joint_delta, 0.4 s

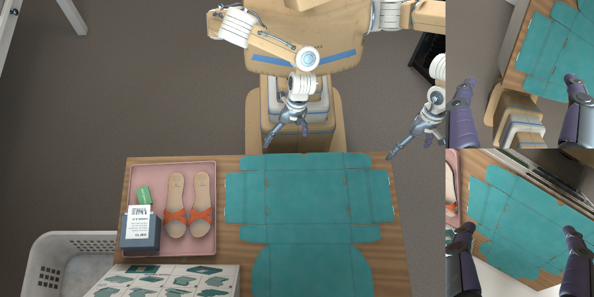R joints 144 -10 -117 94 -67 32 73, 413 -73 908, 27 -18 -94, -38 88 -28, 126, tips 0 -74 146, 0 74 147. L joints 137 47 -118 103 -69 21 -97, 465 303 904, 27 -18 -95, 38 -88 28, 126, tips 0 75 146, 0 -74 147. Torso joints 333. Base. Camera 1022 -125 2155, -42 -11 -90, -2 99 -11

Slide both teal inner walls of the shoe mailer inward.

R477538382518554314277500i500500500 L412501540468613338668500 B500500500
